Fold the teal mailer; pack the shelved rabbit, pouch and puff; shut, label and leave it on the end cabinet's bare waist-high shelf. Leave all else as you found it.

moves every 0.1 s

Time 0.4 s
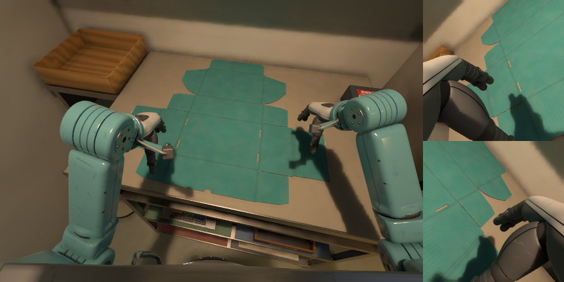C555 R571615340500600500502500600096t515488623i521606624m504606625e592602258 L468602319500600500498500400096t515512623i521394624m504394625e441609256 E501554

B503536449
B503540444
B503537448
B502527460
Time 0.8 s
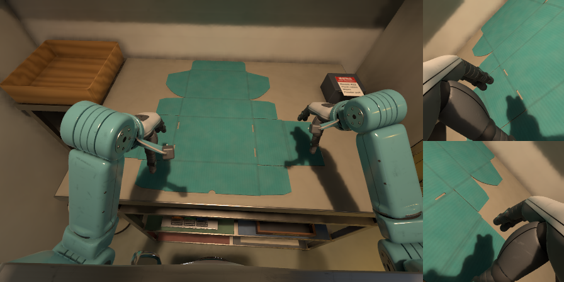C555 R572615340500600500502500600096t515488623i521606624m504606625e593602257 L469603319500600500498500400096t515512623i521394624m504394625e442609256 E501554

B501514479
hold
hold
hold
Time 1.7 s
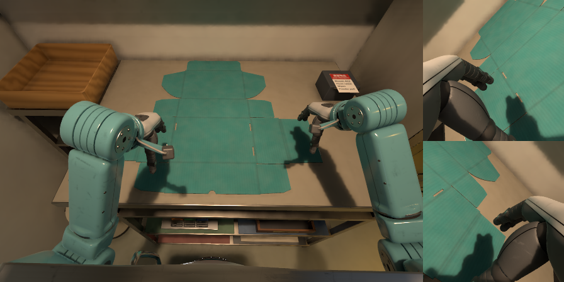C555 R572615340500600500502500600096t515488623i521606624m504606625e592602256 L468603319500600500498500400096t515512623i521394624m504394625e441609257 E501554

E498467
E497442
E496430
E496440
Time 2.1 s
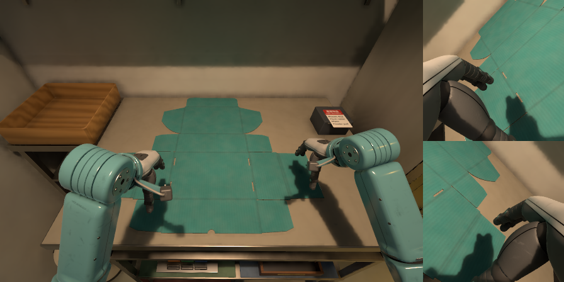C543 R570619338500600500501500600096t515488623i521606624m504606625e591606255 L467606316500600500499500400096t515512623i521394624m504394625e440613254 E500543

hold
hold
hold
hold
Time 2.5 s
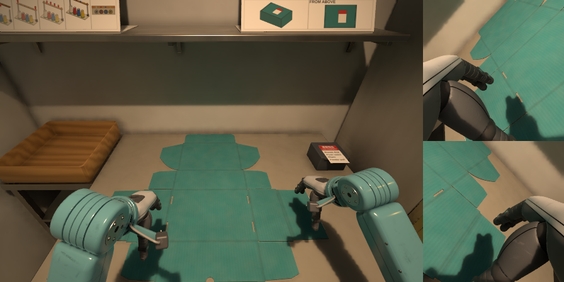C536 R569621338500600500500500600096t515488623i521606624m504606625e591609255 L466609314500600500500500400096t515512623i521394624m504394625e440616252 E500536

hold
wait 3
L500501501500502501500
L499503502500506502500
L498505504499511502500e486498503
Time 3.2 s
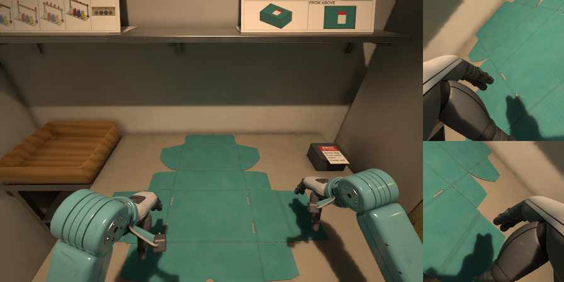C536 R569621338500600500500500600096t515488623i521606624m504606625e591609255 L466610315498600500494500400096t515512623i521394624m504394625e439616252 E500536

L497507505499515503500e480497504
L495507507499519504500e476496505
L494508507499522504500e472494505
L492508506498524503500e468492505
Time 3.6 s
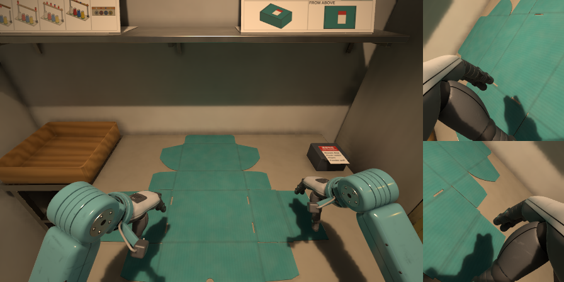C536 R569621338500600500500500600096t515488623i521606624m504606625e591609255 L464613317493600499470497405096t515512623i521394624m504394625e429614254 E500536

L490507504498526501500e465490504
L488504504499527500500e463487504
L486500503499526498500e462484504
L484495502499525496500e461482503
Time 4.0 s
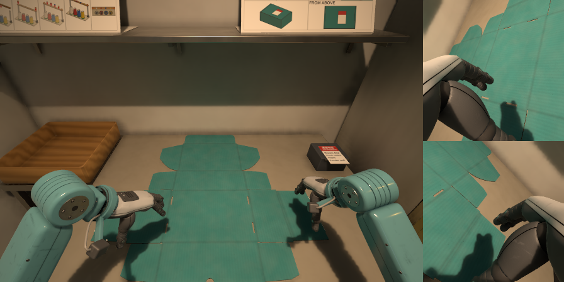C536 R569621338500600500500500600096t515488623i521606624m504606625e591609255 L459615319492600500436495423096t515512623i521394624m504394625e414609256 E500536

L484491501500523494500e462480501
L484485500501521492500e464478500
L484480499502519490500e466477499
L485477500503516490500e469477498
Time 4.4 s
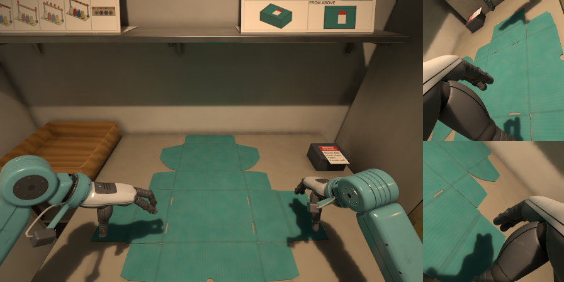C536 R569621338500600500500500600096t515488623i521606624m504606625e591609255 L452607319505600504414506450096t515512623i521394624m504394625e398599257 E500536

L486475500503513490500e473478497
L487474500504510490500e477479497
L489475500504508491500e481482496
L491479500503506492500e486485497
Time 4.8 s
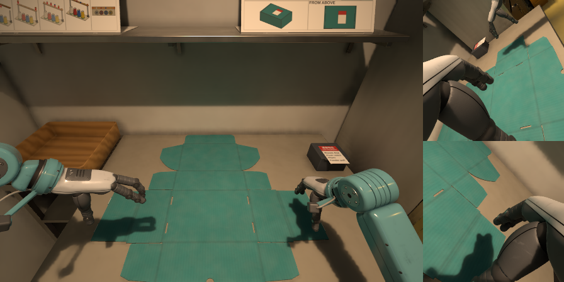C536 R569621338500600500500500600096t515488623i521606624m504606625e591609255 L447597320519598508409521463096t515512623i521394624m504394625e388591255 E500536

L494483501502504494500e490489498
L496489500502502496500e494493499
L498495500e497497499
hold
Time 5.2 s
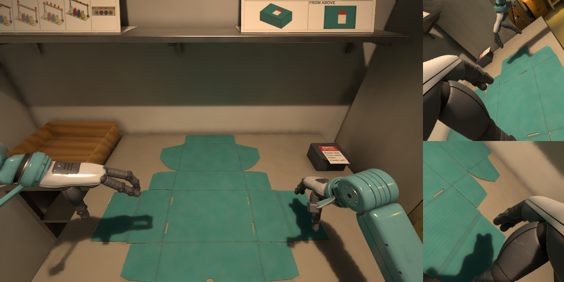C536 R569621338500600500500500600096t515488623i521606624m504606625e591609255 L446592320524597509410526466096t515512623i521394624m504394625e385587254 E500536

hold
R499497505501497500500t500503501i500497501m500497500 L500500505t500497501i500503501m500503500
R497495511503493500500t500508501i500492501m500491500 L500500511501500500500t500492501i500508501m500509500
R496492518505488499500t500512501i500489501m500488500 L500501521503500500500t500488501i500511501m500512500
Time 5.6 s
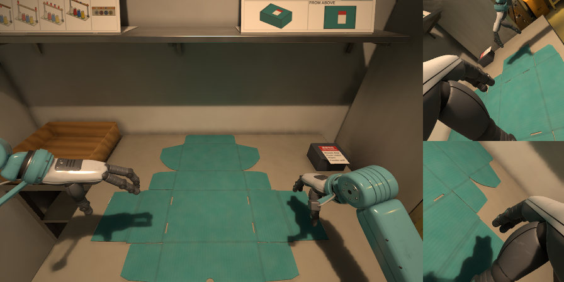C536 R568620341500600503493497600091t515493624i521599626m504600625e592608256 L446593323524596510410526466091t515507624i521401626m504400625e386587256 E500536

R495490523507485499500t500512500i500489500m500488500 L500502528504500500500t500488500i500511500m500512500
R494488525507483500500t500508501i500496501m500498500 L500501533505500500500t500492501i500504501m500502500
R494488525507483500500t500501500i500499500m500499500 L500501535505500500500t500499500i500501500m500501500
R494487525508483500500t500505500i500498500m500498500 L500502535505500500500t500495500i500502500m500502500
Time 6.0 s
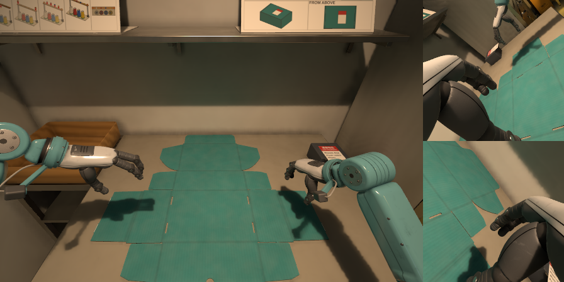C536 R566615352499599513469488594076t515502625i521593626m504594625e594604262 L446593337524596517410529469076t515498625i521407626m504406625e391587265 E500536

R494488525508483499500t500516500i500490500m500493500 L499502535505500501500t500484500i500510500m500507500
R495488525508483499500t500500499i500499500m500497500 L499501535506500500500t500500499i500501500m500503500
R495488526507484500500t500495500 L500501536506500500500t500505500
R494488526507484500500i500504499 L500501536505499500500i500496499
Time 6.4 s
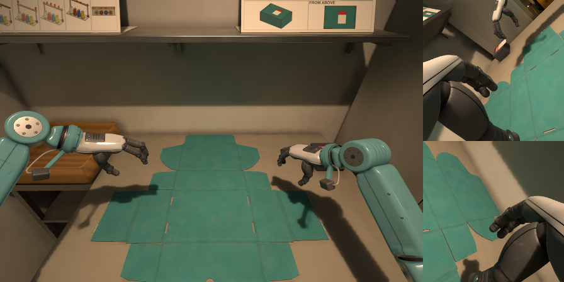C536 R564609363496597523447478582070t515505625i521590626m504590625e595599270 L446594353525594524409531471070t515495625i521410626m504410625e397585274 E500536

R494488525508483500500m500501500 L499501536505499500500m500499500
R494488525508483499500 L499502535505500501500
R495488525507483499500 L500502535506500501500
R494488526507483499500 L500501535506500500500
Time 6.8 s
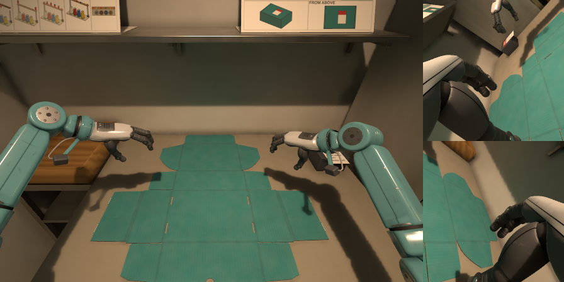C536 R561604374490594531428471563073t515502625i521591625m504591625e593592279 L445594368524592531409533473073t515498625i521409625m504409625e404581283 E500536

R495488526508483500500 L499501535505499500500
R495488525508483500500 L499501536505499500500
R495488525507484499500 L500501536505500500500
R495489524507485499500 L500502532505500500500
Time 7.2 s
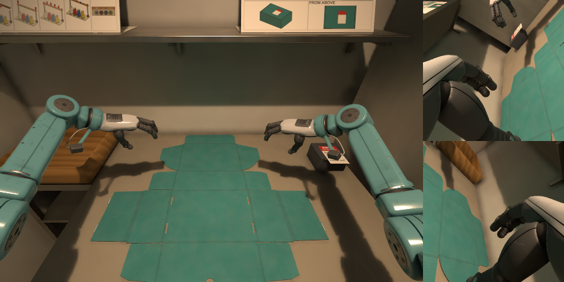C536 R558599386482591538415466540073t515502625i521591625m504591625e588580290 L445595384525590537409535476073t515498625i521409625m504409625e413572293 E500536

R496490523507486499500 L499502528504499501500
R497493518505488499500 L499501522503499501500
R498495512503492499500 L500501515503500500500
R499498505502496499500 L500501508
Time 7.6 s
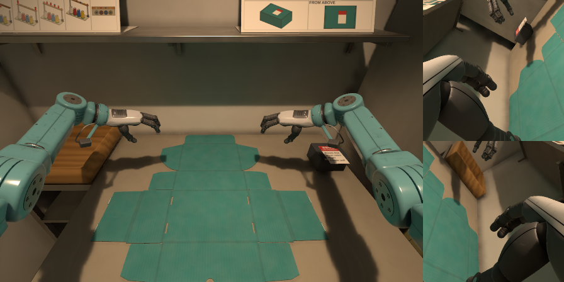C536 R557596392476588541410464525073t515502625i521591625m504591625e581562300 L445595392525588541409536478073t515498625i521409625m504409625e422558301 E500536

hold
L500500501
hold
L500500500500500501500
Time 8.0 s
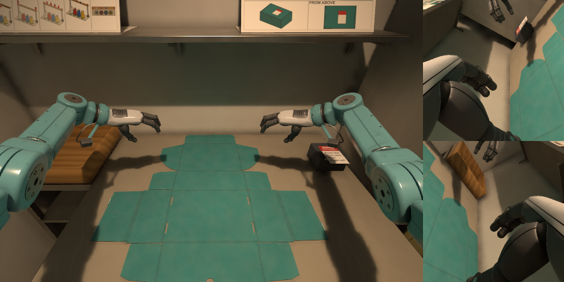C536 R557596392476588541410465524073t515502625i521591625m504591625e580560301 L445595392524588541409536477073t515498625i521409625m504409625e424554302 E500536

hold
R500500500
hold
hold
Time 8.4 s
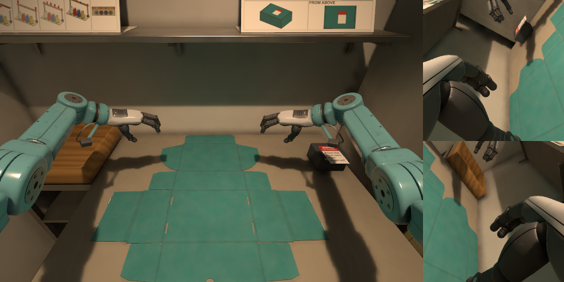C536 R557596392476588541410465524073t515502625i521591625m504591625e580560301 L445595392524588541409535477073t515498625i521409625m504409625e423555301 E500536

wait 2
R500501500 L500501500
R500505500e498500502 L499504501e503498502
R500511501e498511502 L499511502e503504503
R500517501e500524501 L500518502e499524502
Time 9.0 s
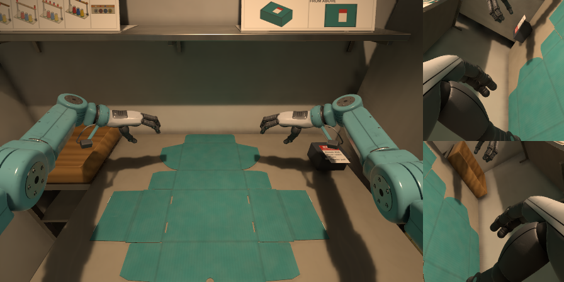C536 R557597392476588541410465524073t515502625i521591625m504591625e580560301 L445596392524588541409535477073t515498625i521409625m504409625e424554302 E500536

R500524501499500500500e501531501 L500524502499500500500e497536501
R500526501e501533501 L500526502e497540500
R500525500e502535501 L500525501e497541500
R500523500e502535500 L499523500e497541499
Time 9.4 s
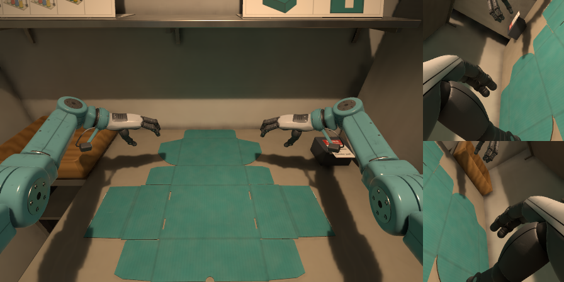C536 R556598390476588540410465524073t515502625i521591625m504591625e580565298 L445598390524588541409535477073t515498625i521409625m504409625e423561299 E500536

R500521500e502533500 L499520500e497538500
R500521500e502532501 L500520500e497535500
R500521500e502531501 L500521500e498534501
R500521500e502531501 L500522500e498533501
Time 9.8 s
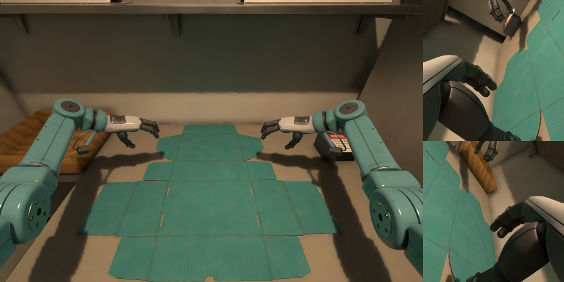C536 R556599387476589540410465524073t515502625i521591625m504591625e581571296 L445598387524588541409535477073t515498625i521409625m504409625e422568297 E500536

R500520500e502531501 L500521501e498532501
R500520500e502531502 L500520500e498532501
R500521500e502530502 L500521500e498533501
R500520500e502530502 L500520500e498532501
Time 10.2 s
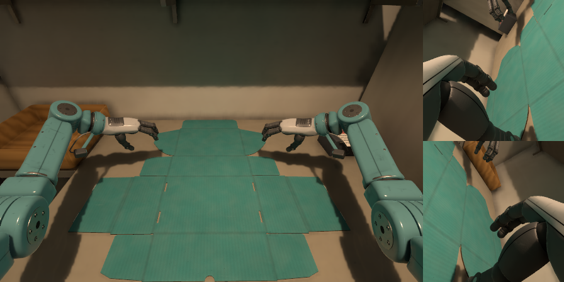C536 R556598384476589540410465524073t515502625i521591625m504591625e582575293 L445598384524588541409535477073t515498625i521409625m504409625e421573294 E500536

R500520500e502530501 L501520500e498532501
R500519500e503530501 L501519500e497531501
R500516499e504529502 L500516500e496530502
R500509499e503524502 L499509499e497525502
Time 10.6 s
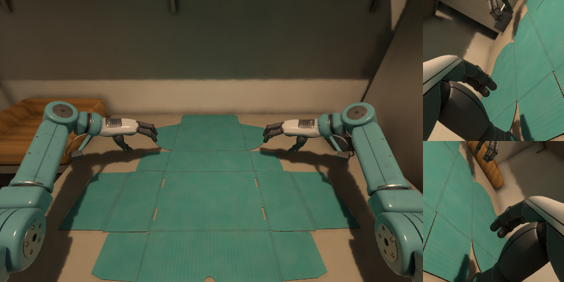C536 R556597380476588540410465524073t515502625i521591625m504591625e583579290 L445596380524588541409535477073t515498625i521409625m504409625e420577290 E500536

R500503499501500500500e502511501 Le498513500
R500499500 L500499499501500500500
hold
R500502500
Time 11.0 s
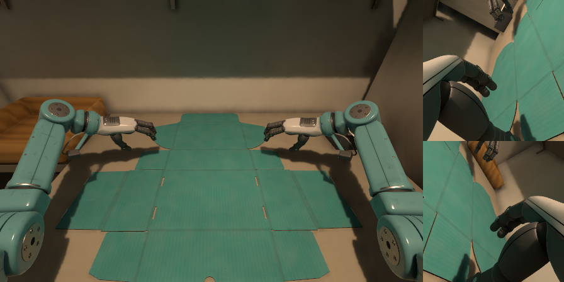C536 R557595379476588541410465524073t515502625i521591625m504591625e584579289 L445594379524588542409535477073t515498625i521409625m504409625e419578290 E500536

hold
R500502500 L501502501
R499506501500499500500 L501507500
R498513503 L501514500
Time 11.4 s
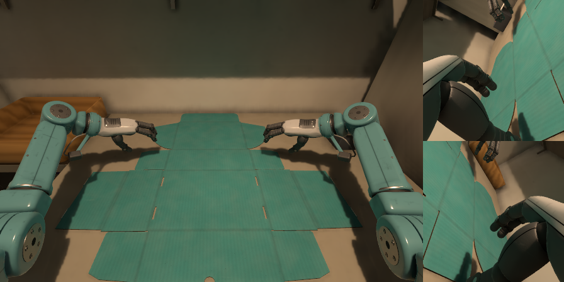C536 R556597379476588541409464523073t515502625i521591625m504591625e584579289 L445596379524588542409535477073t515498625i521409625m504409625e419578290 E500536

R497520505500498500500 L501522501499500500500
R496525505 L502525501
R497523504501499500500 L502524501
R498518502 L501520500
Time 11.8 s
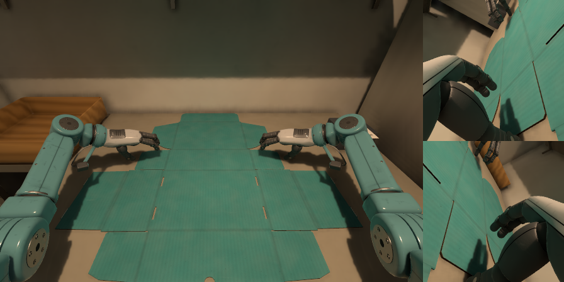C536 R555605381475588541409464521073t514503625i521591625m504591625e582579290 L446605379524588541409535477073t515497625i521409625m504409625e421581289 E500536

R499512501 L500513500
R500513501 L500513500
hold
hold
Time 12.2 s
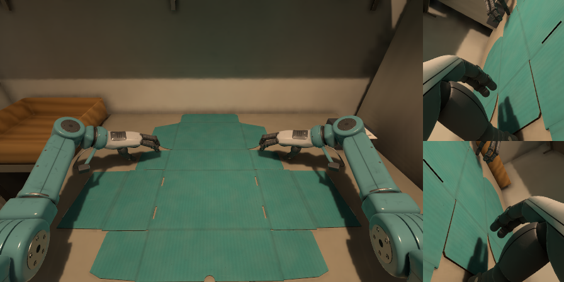C536 R555606382476588542409465521072t513504625i521591625m504591625e581579291 L446606380523588542409534477071t512495625i521409625m504409625e421581289 E500536

R499512502t503499499 Lt504503499
Rt503498499 Lt505503499
Rt504498500
R499508501 L501507502t506504500
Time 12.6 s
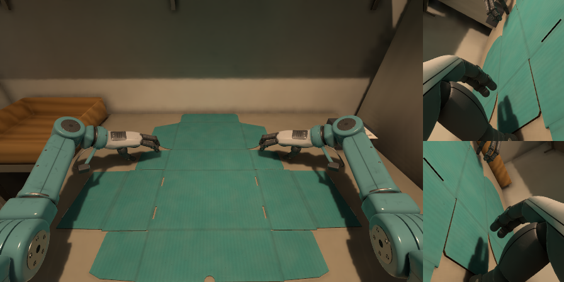C536 R555606382477588542409466522071t513505624i521591625m504591625e581579291 L445606380522588542409534477070t513495623i521409625m504409625e421581289 E500536

R499504500t505496501 L503504501t506505501
R495504500499499502500t506496500 L507503501t506505501
R490504500 L511504500t506505501
R487505500t507498500 L513505500t507502500
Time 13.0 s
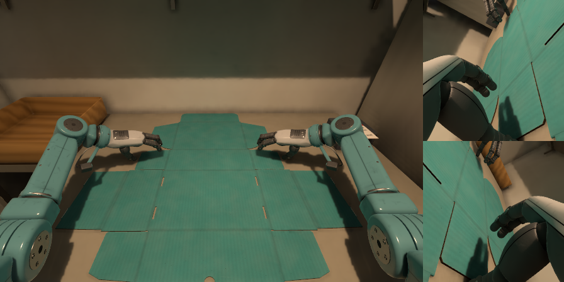C536 R553606381476588541409465521075t512501624i521591625m504591625e581580290 L448606380522588541409534477076t513500624i521409625m504409625e422581289 E500536

R487505500t508500501 L513505500
R491504500 L509504500499500498500t508497501
R496503500t507502501 L504502500t508497501
R497497499t508504501 L502497500t508496501
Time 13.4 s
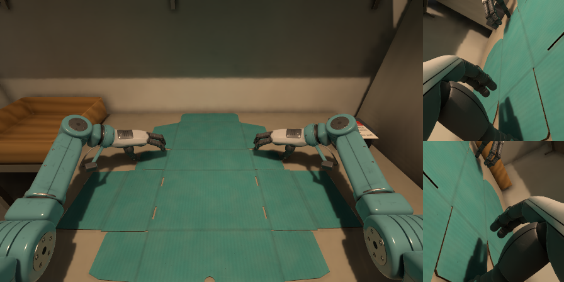C536 R550605381476588541409465521076t515500624i521591625m504591625e579580290 L451605380523588541409534477076t515501624i521409625m504409625e423582289 E500536

R496490499 L504490500t507495501
R494481499t505505501 L507481500
R490474499t503507501 L510474499t503492501
R485472500t502510501 L515471499t502490501
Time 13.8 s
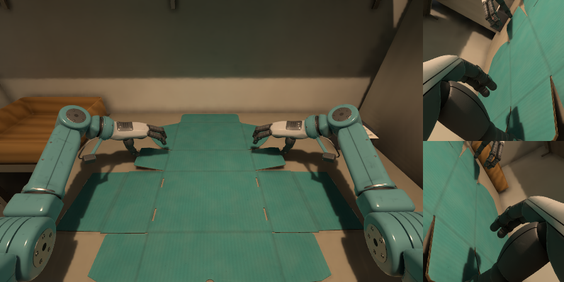C536 R548599381476588541409465521080t518495624i521591625m504591625e579579291 L452599379523588541409534477080t518504624i521409625m504409625e423581289 E500536

R480472500t502512501 L520472500t502488501
R478475500t501515501 L523475500t502486501
R480481500t502517501 L520481501t502484501
R499494501t502518501 L501494501t502483501
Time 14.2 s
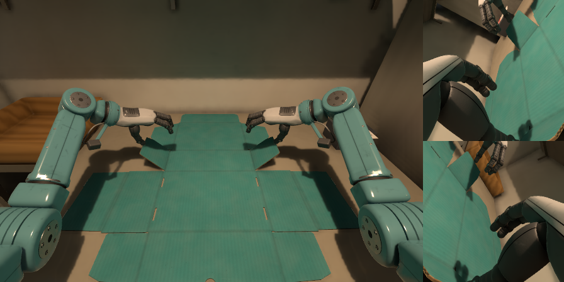C536 R542587381476588541408466521077t516499624i521591625m504591625e577576293 L459587380523588541409534477078t516502624i521409625m504409625e425578292 E500536

R519507502t503517501 L481506501t502483500
R530520502t502513500 L470520501t502486500
R531528500t500504500 L469528500t500495500
R521534499t498493500 L479533499t498506500
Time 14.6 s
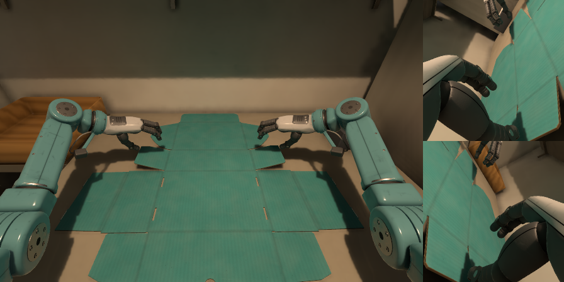C536 R553596381475588541409464521063t518512625i521591625m504591625e581576292 L448596379524588541409535477063t518487624i521409625m504409625e421578290 E500536

R508535500t497491500 L492534500t497510500
R494526500t498492500 L506526501
R484512500 L516513500
R480495500 L520494500
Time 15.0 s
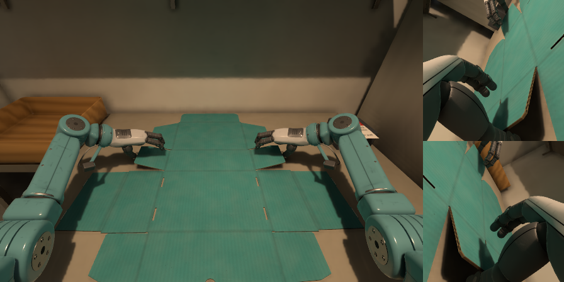C536 R550604381475588541409464521073t515503625i521591625m504591625e580580290 L451604379524588541409535477073t515497624i521409625m504409625e422582288 E500536

R480481500 L520480500
R476474499 L524475500
R472475500500500501500 L528476500500500499500
R470478501501502504500t502504500 L530478501501498496500t502497501e506500501
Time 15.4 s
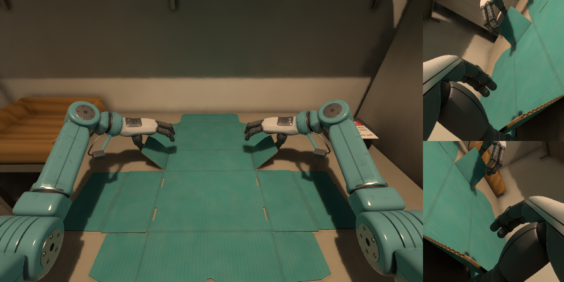C536 R540594381474587541409464521075t514501624i521591625m504591625e576579291 L461594379525588541410536477075t514499624i521409625m504409625e426581290 E500536

R469482501502505507500t502504500e494507497 L531481502502495493500t502497501e504505498
R469487501502509508500e500512493 L531487503502491492500t502497501e503511494
R469492502502513509500t501503500e502515491 L531492503502487491500e502515491
R471498503501516509500e500516490 L529498504502484491500e501516490
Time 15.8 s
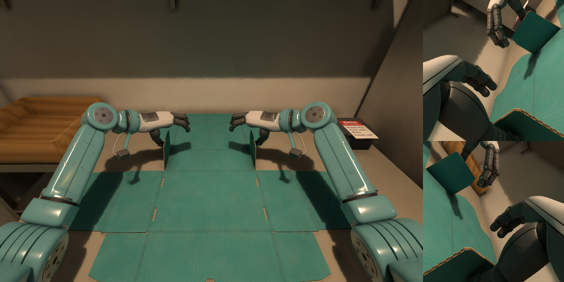C536 R527589382472583548418453534073t515503624i521591625m504591625e575584289 L474589381527584547419547464073t515498625i521409625m504409625e427585288 E500536

R473502504501517508500e497514491 L527503504501483492500e503515490
R475508504500517506500t501502501e494513492 L525508504500483494500e507513492
R476514504498517505500e491511493 L524513504499483495500e510512493
R479518504497517504500t500501501e487510495 L521518505497483496500t500498500e513510495
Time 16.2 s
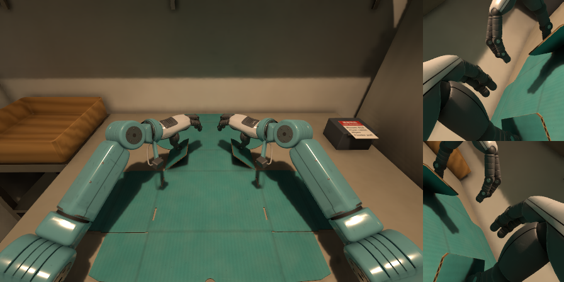C536 R516593384478582553433448553072t515504625i521591625m504591625e573589286 L484593383521582553435552445073t515497625i521409625m504409625e430590285 E500536

R482521505496517503500e485508496 L517521505496483497500e515508496
R488522505495515501500e486506497 L512522505495485498500e514506497
R492521504495513500500t501500500e488503499 L508521504495487499500e512503499
R496513502497508500500 L504514502
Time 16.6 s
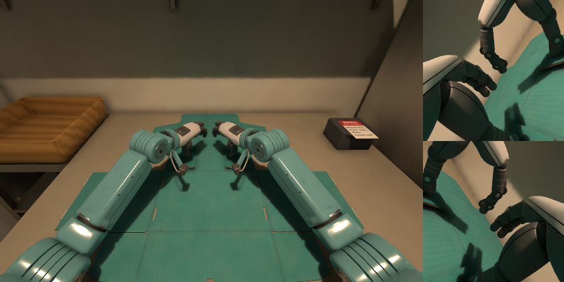C536 R512601386487585551447450569071t513504625i521591625m504591625e567591285 L489601385513585551448550430071t513495625i521409625m504409625e435592284 E500536

L501506501499497500500
Rt504499500 Lt503501500
R500505501t505498500 Lt504501500
R501503501t506498499 L499503501500501500500t505502500
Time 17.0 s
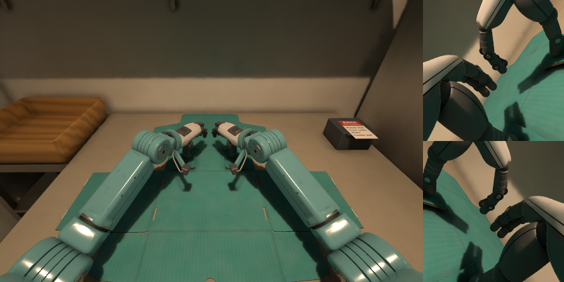C536 R512601386488585551447451569071t512505625i521591625m504591625e566591286 L489601385512585551449549429071t512495624i521409625m504409625e436592284 E500536

R505495500499496499500t506497499e512493504 L495495500500504501500e487492505
R511483500499492498500t507497500e522484509 L489483499499508503500t505503500
R519467499500487496500t504497500 L481467498500513505500
R525459496500484495500t501498500 L475458496500516505500
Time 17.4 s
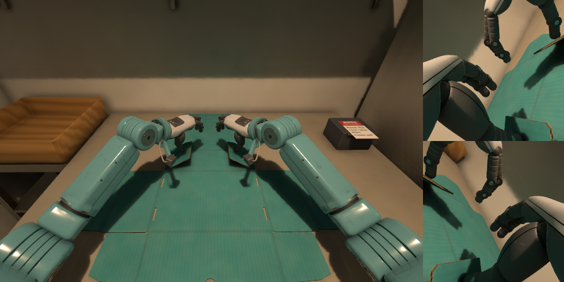C536 R517592385485586549436454562074t519502624i521591625m504591625e574585288 L483592384514586549437546437073t517497624i521409625m504409625e429586287 E500536

R530459495501482495500t498500500 L470459495501518505500t499501500
R532465493502481496500t497501500 L468465492501519504500t498500500
R532475484500483497500 L468476483499517503500
R532486473497485498500t498501500 L469486472497515502500
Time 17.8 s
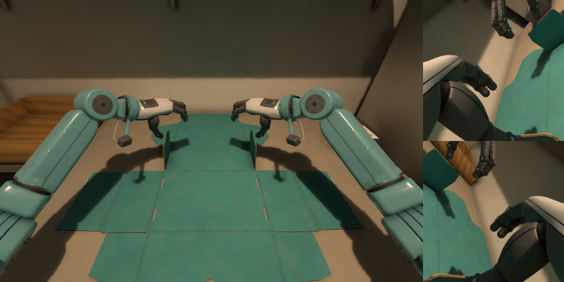C536 R530579379478587545420458543074t516502624i521591625m504591625e586575290 L470579378521587544421542455074t516498624i521409625m504409625e416576289 E500536

R531495463495488498500 L470496462495512502500t499499500
R530501457493489497500 L470501456493511502500
R530504454492490497500 L471504454492511503500
R530505453492490497500 L471505453492510503500
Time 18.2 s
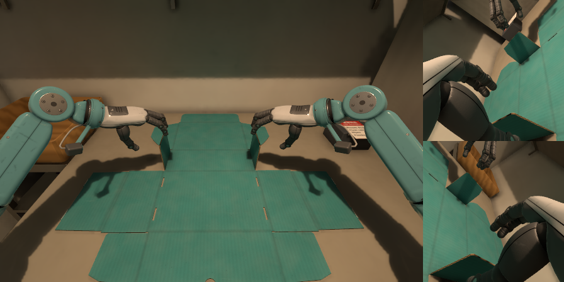C536 R543579361476591533412465533073t515502624i521591625m504591625e600576283 L458579359524591533413535466073t515497624i521409625m504409625e403577282 E500536

R527508452492491498500 L474508452492508502500
R523511452492493498500 L478511452492507502500
R517516451492496499500 L484516451492504501500
R511520450493498500500 L490521450492502500500
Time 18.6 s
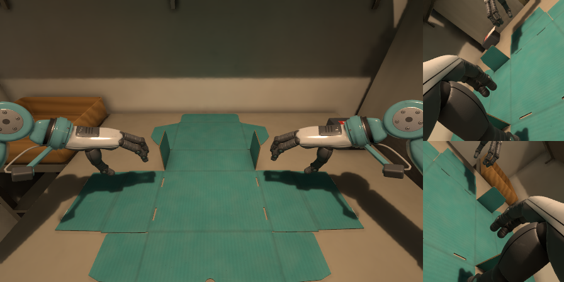C536 R552583343475594523409469528073t515502624i521591625m504591625e612579271 L450583341524594523410530470073t515497624i521409625m504409625e391580269 E500536

R508523449493499500500 L493523449493500500500
R507524449492500500500 L494523449493500500500
R507523450492501500500 L494523449493500500500
R507522451493500500500 L494522451493500500500
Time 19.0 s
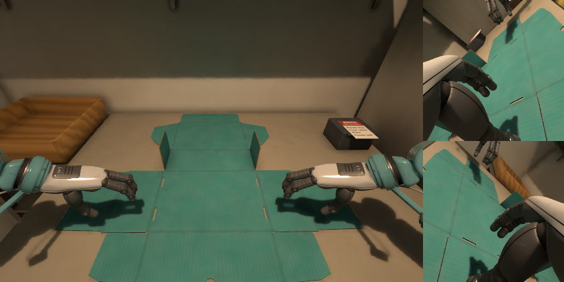C536 R555594318475596513409472531073t515502624i521591625m504591625e622581253 L447594316524596513410527467073t515497624i521409625m504409625e381582251 E500536

R505518460494500500500 L495518460494500500500
R503513471496500500500 L497513471495501500500
R502507485 L498507485
L499503495499500500500
